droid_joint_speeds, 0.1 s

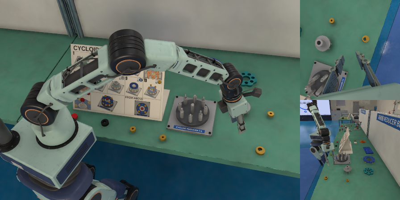R joints 70 51 21 79 -19 39 0, 402 -543 99, 18 -17 -97, -70 -71 0, 46. Torso joints 373. Base. Camera -341 -643 1024, 57 37 -74, 47 -88 -8

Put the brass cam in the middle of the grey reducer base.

[-0.16, 0.57, -0.38, -1.02, 0.15, 0.42, 0.54, 0.66, 0.000, 0.000, 0.000, 0.00]
